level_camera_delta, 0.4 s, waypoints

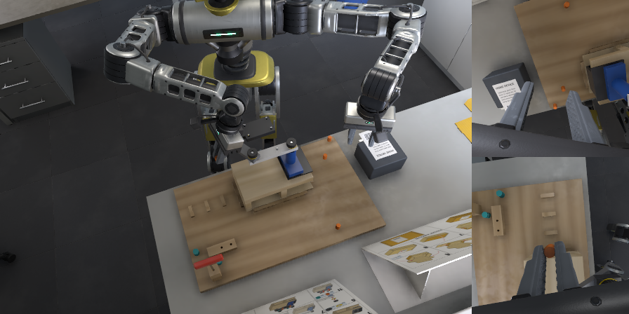R -136 849 542, -32 93 -16, -43 0 90, 13. L 246 807 542, 0 100 -1, -98 0 20, 42. Base. Camera 1109, -9 84 53, 99 10 0

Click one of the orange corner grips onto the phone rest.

R567466557500469501487 L500500500 B500500500
